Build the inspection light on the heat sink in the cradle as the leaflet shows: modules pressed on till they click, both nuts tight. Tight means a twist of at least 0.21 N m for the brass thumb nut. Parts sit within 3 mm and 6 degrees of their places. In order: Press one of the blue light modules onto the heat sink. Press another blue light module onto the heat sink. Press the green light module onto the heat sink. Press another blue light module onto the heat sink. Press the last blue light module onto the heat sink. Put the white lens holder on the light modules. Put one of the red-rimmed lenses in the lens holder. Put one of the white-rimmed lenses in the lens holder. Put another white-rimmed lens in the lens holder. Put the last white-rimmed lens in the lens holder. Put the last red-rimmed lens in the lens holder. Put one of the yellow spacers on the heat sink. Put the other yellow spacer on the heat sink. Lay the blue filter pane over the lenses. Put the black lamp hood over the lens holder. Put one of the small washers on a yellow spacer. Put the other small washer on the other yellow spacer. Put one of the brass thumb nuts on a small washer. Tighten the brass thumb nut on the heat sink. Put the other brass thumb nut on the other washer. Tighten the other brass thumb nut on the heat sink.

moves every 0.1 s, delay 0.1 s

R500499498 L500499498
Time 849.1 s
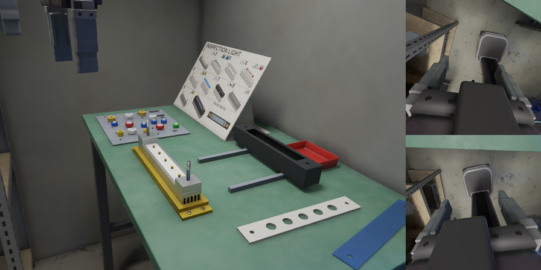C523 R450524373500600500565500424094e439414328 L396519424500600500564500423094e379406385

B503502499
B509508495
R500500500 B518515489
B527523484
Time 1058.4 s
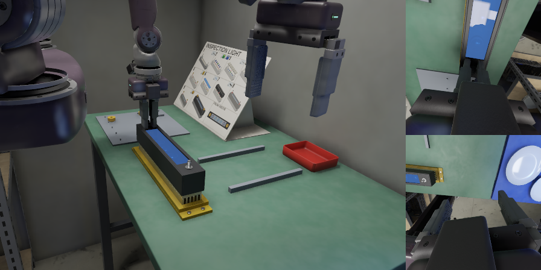C523 R529530356500600500571500429094e474431351 L465580451500600500411500454014e449454446

hold
L499500499500500500514
hold
hold
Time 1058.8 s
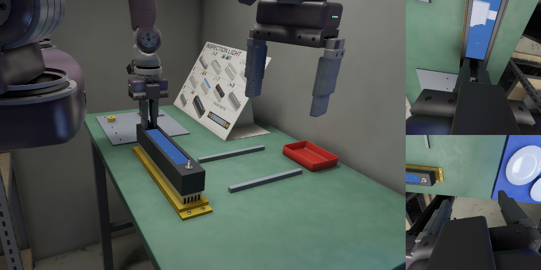C523 R529530356500600500571500429094e474431351 L466580450500600500411500454028e449454446

L499500500
hold
hold
L499492500
L498485501500499500500
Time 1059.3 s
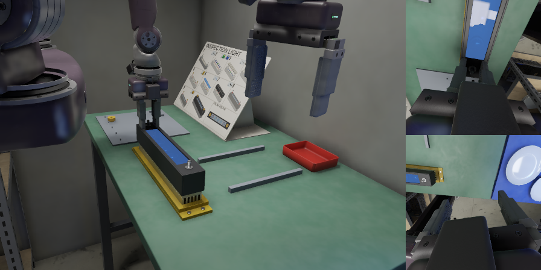C523 R529530356500600500571500429094e474431351 L465580450500600500411500454028e449454446

L495482504500495500500
L492484509500491500500
L487489517500486500500
L484495523500483500500
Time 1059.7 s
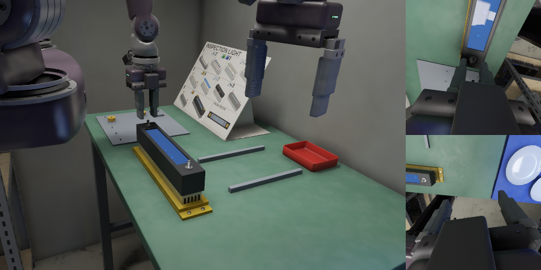C523 R529530356500600500571501429094e474431351 L464573453500600500416500446028e445449446

L481498525500482500500
L481499526500481501512
L480500526500481501500
L480500526501481500500
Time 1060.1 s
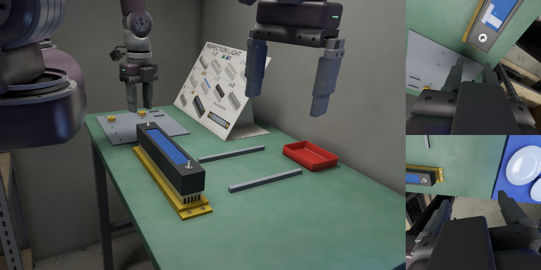C523 R529530356500600500571501429094e474431351 L457572464500600499433499426040e440447453

L480500525501481500500
L481500525501481501500
L481500526500481501500
L481499526500481500500
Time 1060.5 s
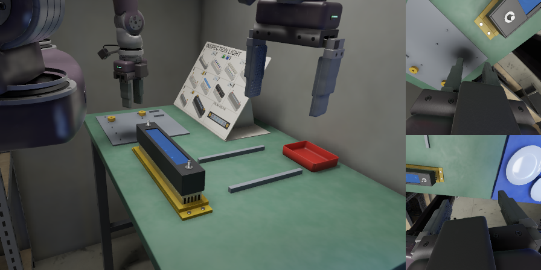C523 R529530356500600500571501429094e474431351 L449572474500600500455500411040e435447461

L480499526501481500500
L480500526501481501500
L481500526501481501500
L481500526501481500500
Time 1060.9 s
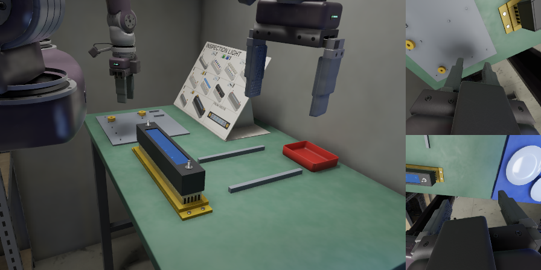C523 R529530356500600500571501429094e474431351 L442572483500600499478499402040e429447468

L481500525501481500500
L481502525500481501500
L481504525500481501500
L481505525501481500500
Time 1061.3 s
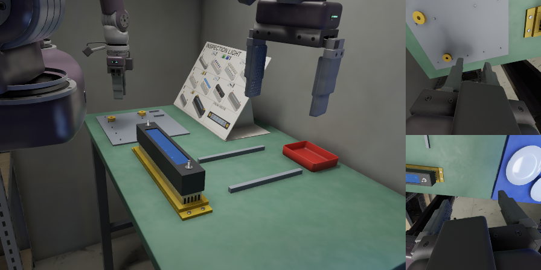C523 R529530356500600500571501429094e474431351 L434573495500600499508499400040e424449475

L482508525501481500500
L483511524501481501500
L484515522501481501500
L485518519501481500500
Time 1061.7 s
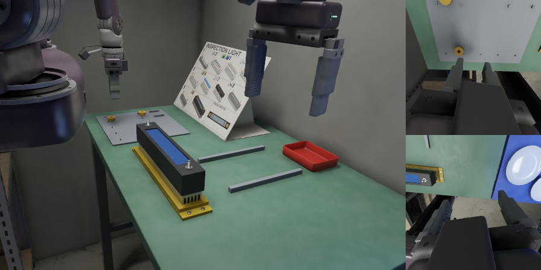C523 R529530356500600500571500429094e474431351 L427577506500600500535500406040e419453482

L488522516501481500500
L491525512500481500500
L494524507500484501500
L496521503501487501500
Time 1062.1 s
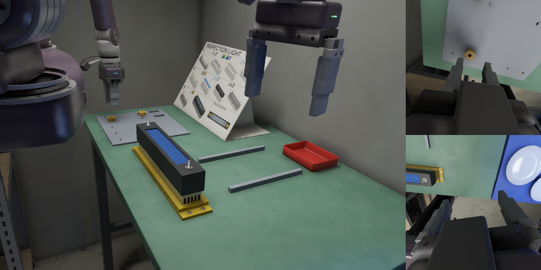C523 R529530356500600500571500429094e474431351 L423585511500600499556499417040e417461490

L498515501501491500500
L499510499501494500500
L500504499
hold
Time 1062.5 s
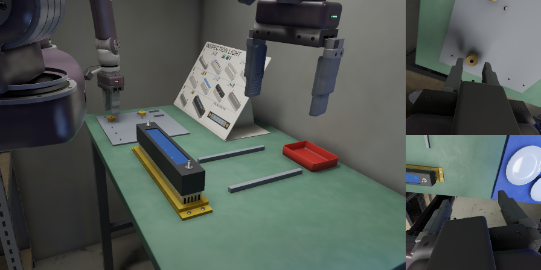C523 R529530356500600500571500429094e474431351 L423593512499600500568500427040e417467493

hold
hold
L497504500
L496510501
L496514500
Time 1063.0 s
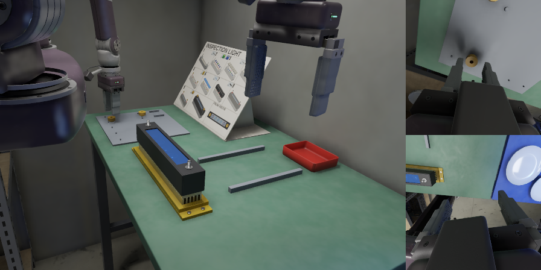C523 R529530356500600500571500429094e474431351 L423593512499600500568500427040e417468494

L498515500
L499513499
L500509499
L499505499
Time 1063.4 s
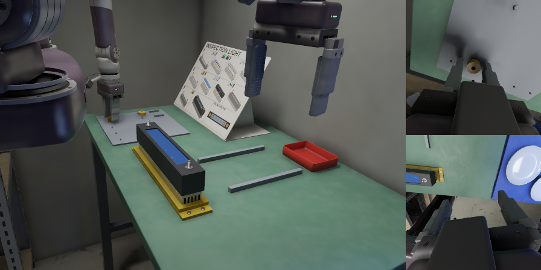C523 R529530356500600500571500429094e474431351 L422600513499600500568500427040e417474496

L499501499
hold
L500499499500500499460
hold
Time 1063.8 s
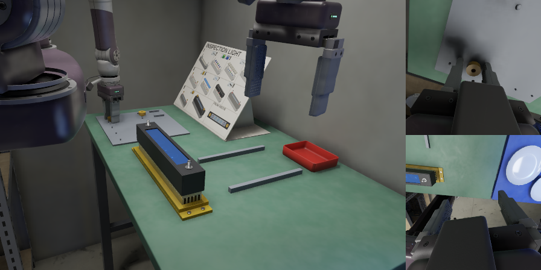C523 R529530356500600500571500429094e474431351 L422601513500600500568500427040e418475496

hold
L499499499
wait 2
L499491499
L499481499
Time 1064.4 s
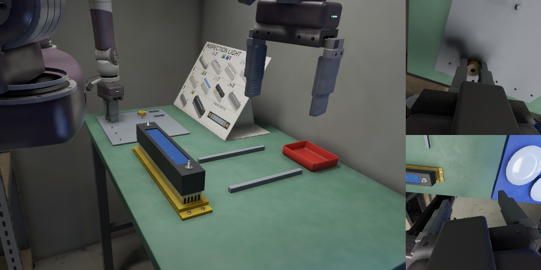C523 R529530356500600500571500429094e474431351 L422601513500600500568500427025e417475497

L500466498500499500500
L501454496500498500500
L504447492500497500500
L507446487499496500500
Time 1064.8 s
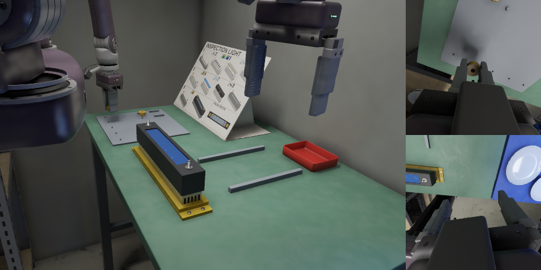C523 R529530356500600500571500429094e474431351 L422589512500600501569500428025e416464492

L513451478499496500500
L518458470499496500500
L524472461499496500500
L527485455499497500500
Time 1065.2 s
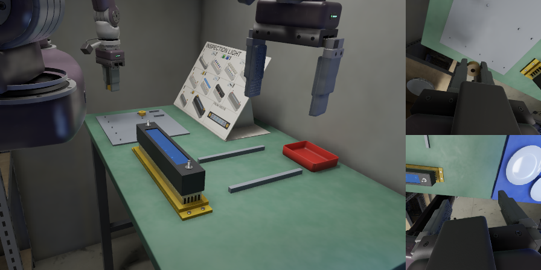C523 R529530356500600500571500429094e474431351 L427569504500600501573501432025e417447477

L529494452499497500500
L530498451499496499500
L530500452499496499500
L530500451499496499500
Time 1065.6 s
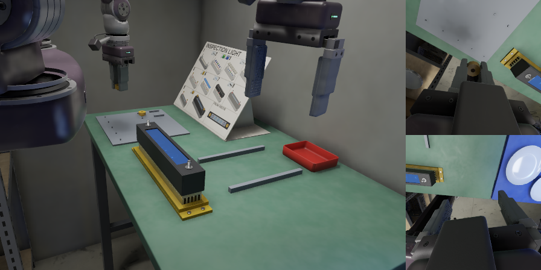C523 R529530356500600500571500429094e474431351 L437565488499600501576501435025e424441465

L530499451498496499500
L530499451498497499500
L531499451499497499500
L530500451499496499500
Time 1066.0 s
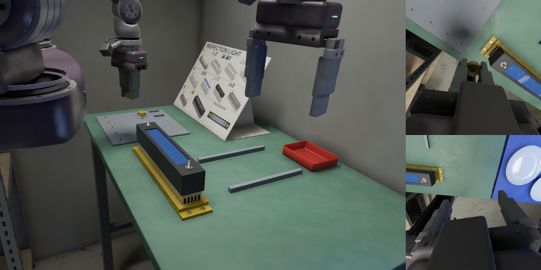C523 R529530356500600500571500429094e474431351 L450565468499600501580501440025e432441453

L530499451498496499500
L530499450498496499500
L530499451499496499500
L530499451499497499500
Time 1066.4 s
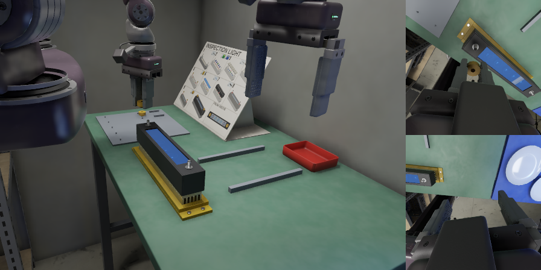C523 R529530356500600500571500429094e474431351 L464565446499600501583501445025e440441440

L530499451498497499500
L530499450498496499500
L529499451498496500500
L530499451499496500500
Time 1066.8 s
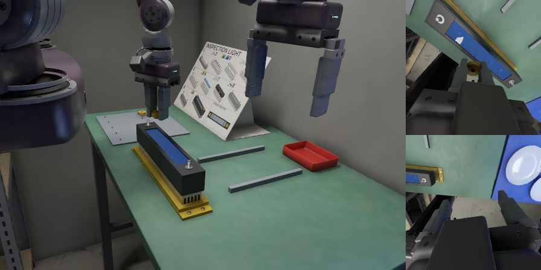C523 R529530356500600500571500429094e474431351 L476565426500600501586501449025e445444428

L530499452499497499500
L529499453499497499500
L525499458499497499500
L520499466499497499500
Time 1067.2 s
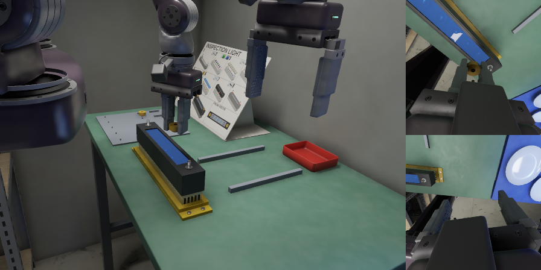C523 R529530356500600500571500429094e474431351 L489565406499600501589501454025e451449417

L513499477
L508499486
L503499493
hold
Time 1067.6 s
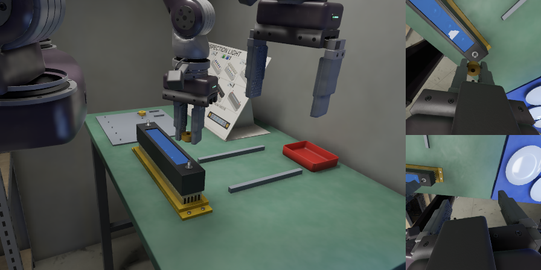C523 R529530356500600500571500429094e474431351 L495565395500600501590500456025e453453411

hold
hold
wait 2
L499499502
hold
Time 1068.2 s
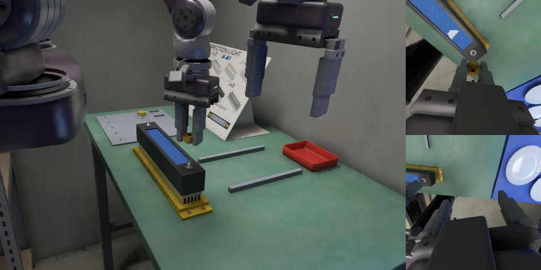C523 R529530356500600500571501429094e474431351 L496565395500600500590500456025e453453411

hold
hold
L499505500
L499513500
L499519501
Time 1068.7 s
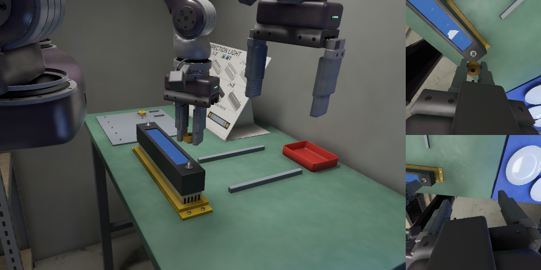C523 R529530356500600500571500429094e474431351 L496566395500600500590500456025e454454411

L499521501
L499517501
L499512500
L499507500
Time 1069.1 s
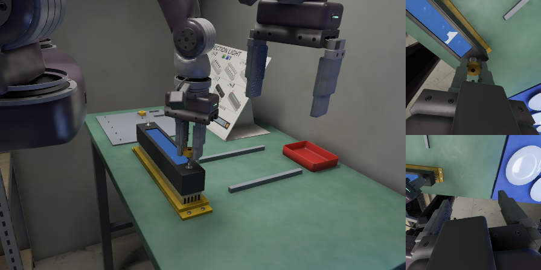C523 R529530356500600500571500429094e474431351 L496574395500600500590500456025e457459410

L499505500
hold
hold
hold
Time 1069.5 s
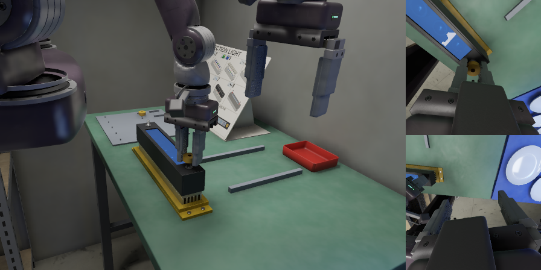C523 R529530356500600500571500429094e474431351 L496577395500600500590500456025e458461409

L499501501
L499503501
L499504500
L499503500500503500500
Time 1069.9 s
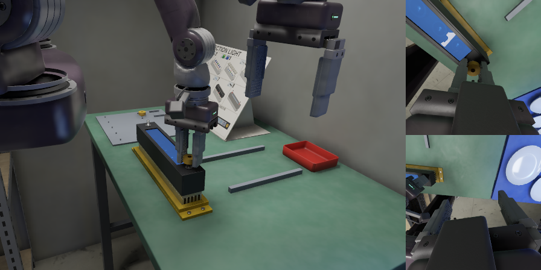C523 R529530356500600500571500429094e474431351 L496578395500600500590500456025e458462409

L499502500500522500500
L499500500499542499500
L499500500499553500500
L499500500500555500500
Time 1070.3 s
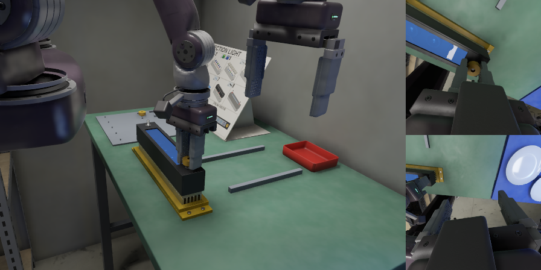C523 R529530356500600500571500429094e474431351 L496579395500600500566500425025e459463409

L499500500500555500500
L499500501500555500500
L499500501499555500500
L499500501500555500500
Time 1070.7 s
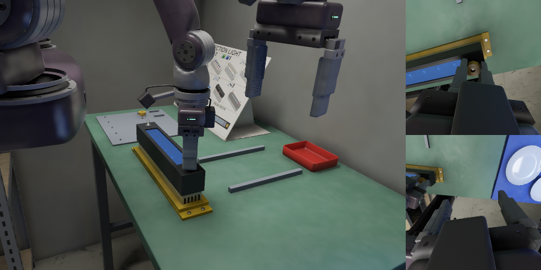C523 R529530356500600500571501429094e474431351 L496579395500600500492500400025e459463409

L499500501500554500500
L499500501500554500500
L499500501500555500500
L499500501500555500500
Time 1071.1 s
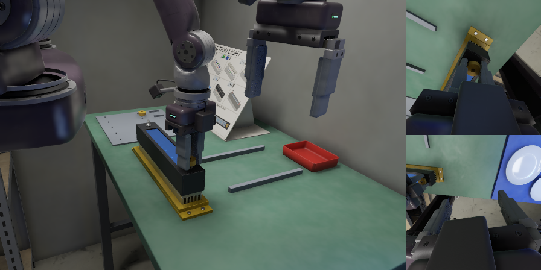C523 R529530356500600500571500429094e474431351 L496579395500600500424500435025e459463409

L499500501500555500500
L499500501500555500500
L499500501500555500500
L499500501500555500500
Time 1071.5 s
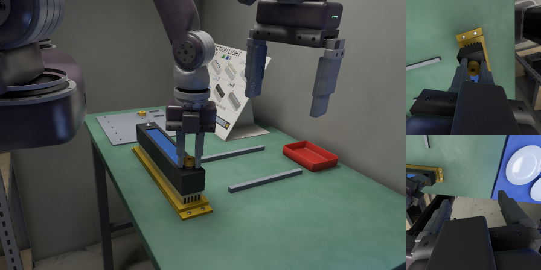C523 R529530356500600500571500429094e474431351 L496579395500600500400500509025e459463409

L499500501500554500500
L499500501500555500500
L500500501500555500500
L500500501500555500500
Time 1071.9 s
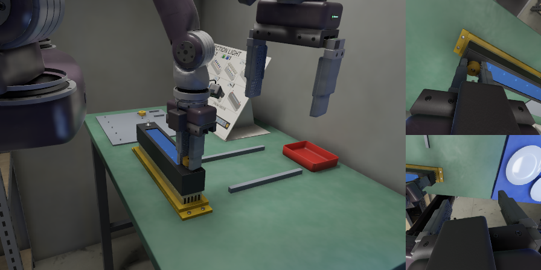C523 R529530356500600500571500429094e474431351 L496579395500600500437500578025e459463409

L500500501500554499500
L500500501500551499500
L500500501500533500500
L500500501500513500500
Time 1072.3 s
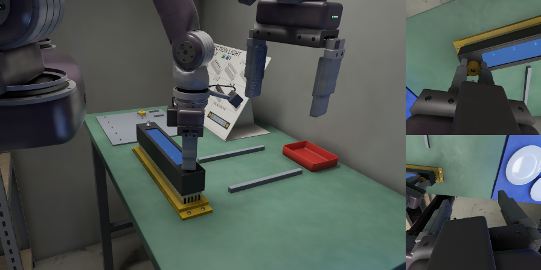C523 R529530356500600500571501429094e474431351 L496579395500600500505500600025e459463409

hold
hold
L500501501500499500510
L500502501500496500508
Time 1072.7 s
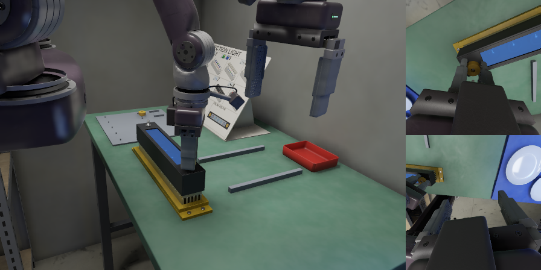C523 R529530356500600500571500429094e474431351 L496579395500600500511500599025e459463409

L499502501500477500500
L499500500500456500500
L498499500500445500500
L498499500500443500500
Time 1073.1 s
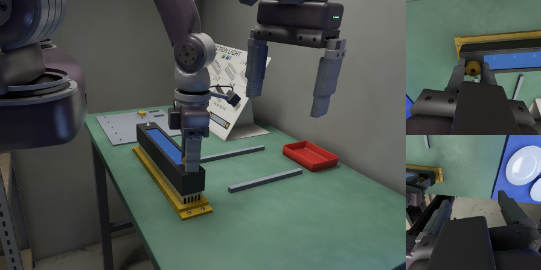C523 R529530356500600500571501429094e474431351 L496580395500600500469500595033e459463409

L498499500501443500500
L499499500501443500500
L499499500500443500500
L499499501500443500500
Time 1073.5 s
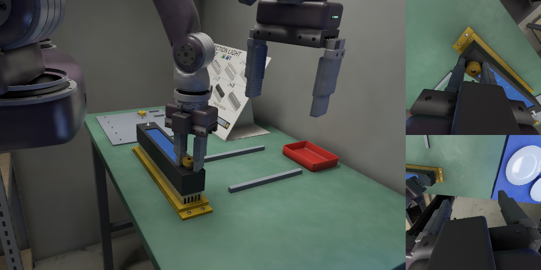C523 R529530356500600500571501429094e474431351 L496580395500600500409500542033e459463409

L498499501500443500500
L499499501500443500500
L499499500500443500500
L499499500500444500500
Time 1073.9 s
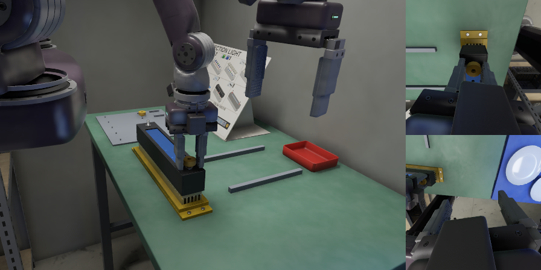C523 R529530356500600500571501429094e474431351 L496579395500600500408500462033e459463409

L498499500500443500500
L498499501500443500500
L499500501500443500500
L499500500500443500500
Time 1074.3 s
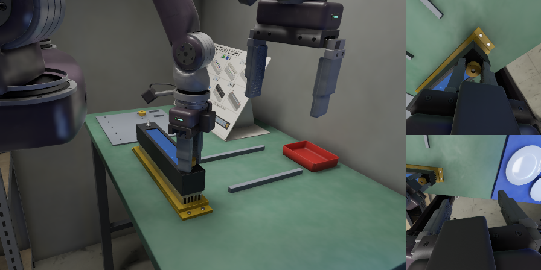C523 R529530356500600500571501429094e474431351 L496579395500600500465500406033e459463409

L499499500500443500500
L499499500500443500500
L499499501500444500500
L498499501500444500500
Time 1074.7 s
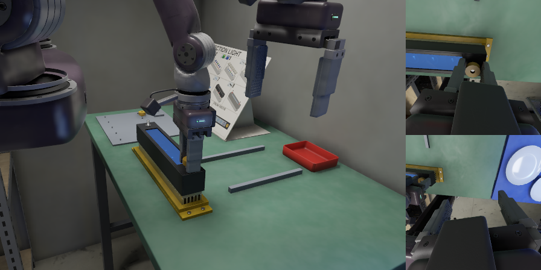C523 R529530356500600500571501429094e474431351 L496580395500600500545501411033e459463409

L498499500500443500500
L499499500500443499500
L499499500500443499500
L499499500500443500500
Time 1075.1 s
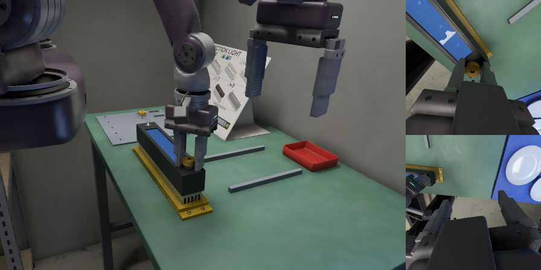C523 R529530356500600500571501429094e474431351 L496579395500600500596500472033e459463409

L499499500500443500500
L499499501500443500500
L498499501500444500500
L498499500500447500500
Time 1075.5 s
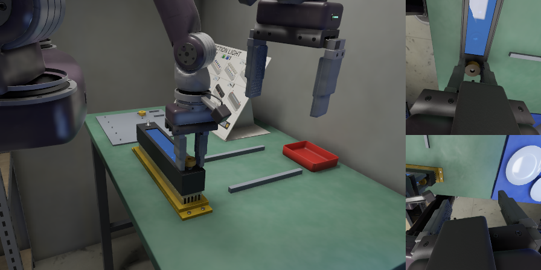C523 R529530356500600500571501429094e474431351 L496579395499600500586500552033e459463409

L499499500500466499500
L499499500500487499500
hold
L498500501500500500467
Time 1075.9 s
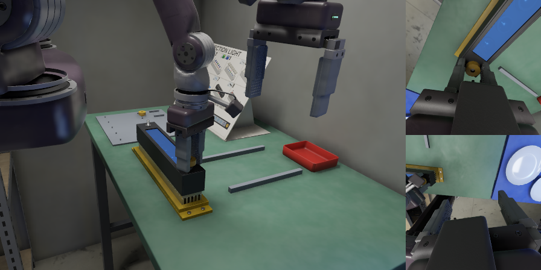C523 R529530356500600500571501429094e474431351 L496579395500600500558500581033e459463409

L499500501
hold
hold
hold
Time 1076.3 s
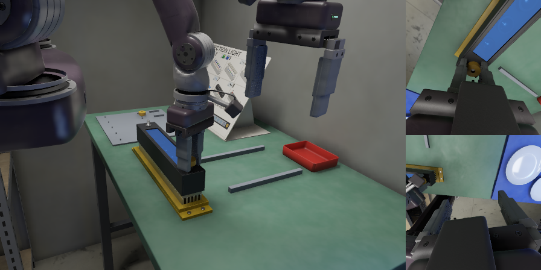C523 R529530356500600500571500429094e474431351 L496579395500600500558500581027e459463409

hold
L499499501500523500500
L499499501500546500500
L499499501500557500500
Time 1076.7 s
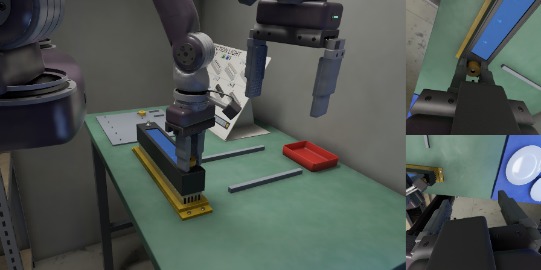C523 R529530356500600500571501429094e474431351 L496580395500600500574500567027e459463409

L499499501500558500500
L499499501500558500500
L499499501500557500500
L499499501500557500500
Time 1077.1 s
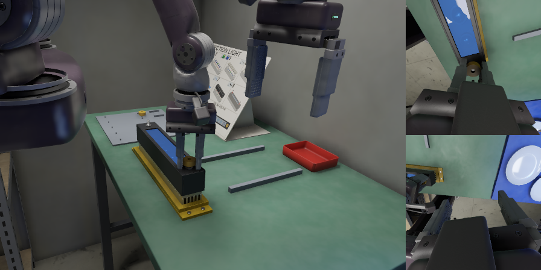C523 R529530356500600500571501429094e474431351 L496580395500600500600500492027e459463409

L499499501500558500500
L500499501500558500500
L500499501500558500500
L500499501500557500500
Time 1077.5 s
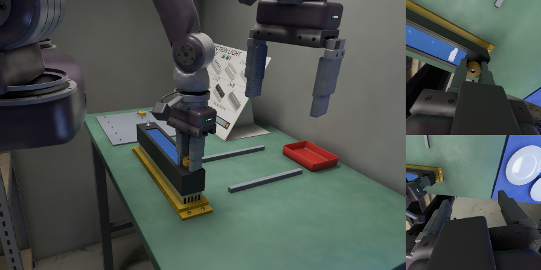C523 R529530356500600500571501429094e474431351 L496580395500600500569500428027e459463409

L500499501500557499500
L500499501500558499500
L500499501500558500500
L500499501500557500500
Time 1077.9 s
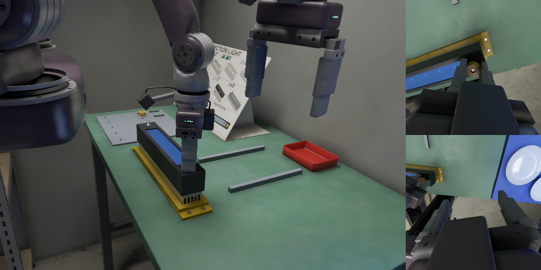C523 R529530356500600500571501429094e474431351 L496580395500600500484500401027e459463409

L500499501500557500500
L499499500500558500500
L499499500499558500500
L500499500499558500500
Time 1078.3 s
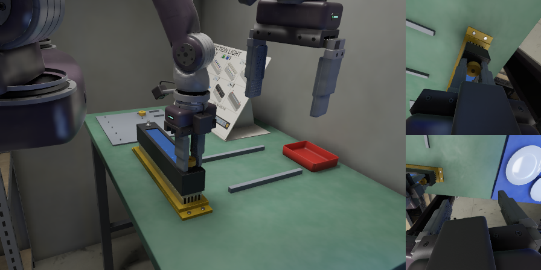C523 R529530356500600500571500429094e474431351 L496580395500600500417500444027e459464409

L499499500500557500500
L499499500500557499500
L499499500500557500500
L499499500500557500500
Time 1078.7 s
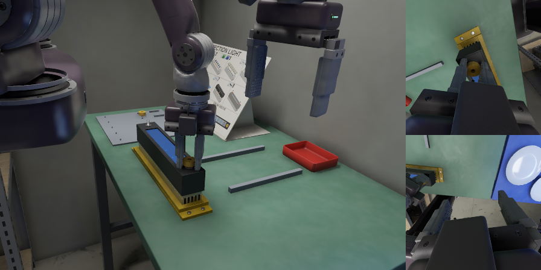C523 R529530356500600500571501429094e474431351 L496580395500600500403500524027e459464409

L499499500499556500500
L499499501499556500500
L499499501500557500500
L499499501500557499500
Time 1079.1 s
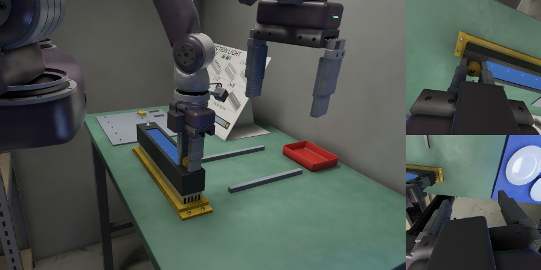C523 R529530356500600500571501429094e474431351 L496580395500600500451500587027e459464409

L499499501500553499500
L499499501500534500500
L499499501500514500500
hold
